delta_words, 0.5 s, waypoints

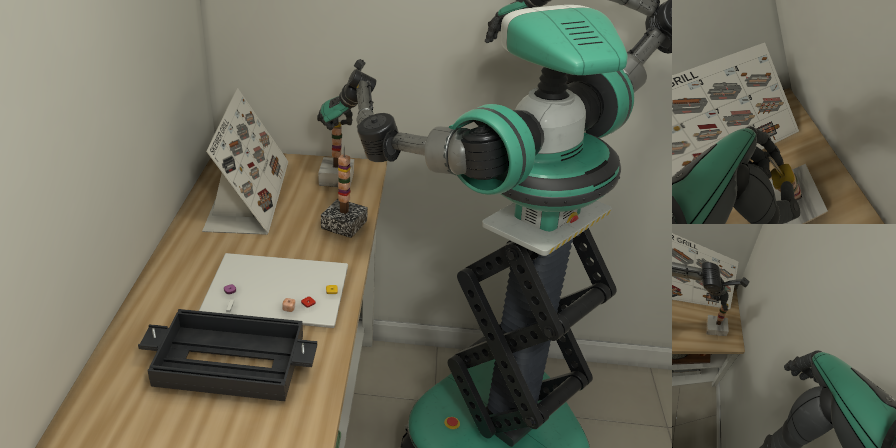R 463 706 1928, 0 100 0, -66 0 75, 96, tips 15 -12 123, 21 106 124, 4 106 125, -13 107 122, -28 104 102. L -2 994 2012, 15 92 35, 98 -11 -15, 13, tips 18 -28 106, 18 -65 107, 6 -45 63, -10 -43 56, -22 -41 51. Base. Camera 1182, 0 56 83, 100 1 0

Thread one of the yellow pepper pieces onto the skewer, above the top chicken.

R left 1 tipaway 0 L down 9 tipaway 0 close 13t500490496i502510496m500500501r500500500l500500500 B500500500
